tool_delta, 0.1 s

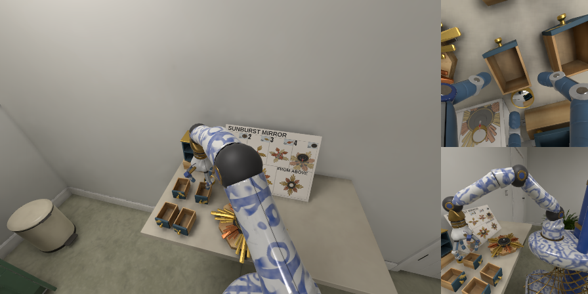R -76 626 541, 0 100 0, -46 1 89, 74, tips 0 -45 146, 39 22 147, -39 23 147. Base. Camera 716, 0 63 78, 100 0 0

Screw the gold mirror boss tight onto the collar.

R494504501500500500499t500500500i500500500m501500500 B500500500
